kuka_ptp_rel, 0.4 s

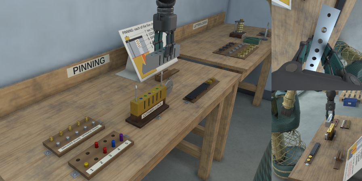R joints 162 -5 -45 111 18 -60 -123, 530 -539 256, 0 -2 -100, -94 33 0, 38. Torso joints 501. Camera 304 390 564, 31 -83 -46, -94 -35 -1

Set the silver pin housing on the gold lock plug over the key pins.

PTP_REL {A1 0.90, A2 -6.78, A3 5.59, A4 3.02, A5 3.97, A6 -0.90, A7 4.49}
GRIP(27.7)
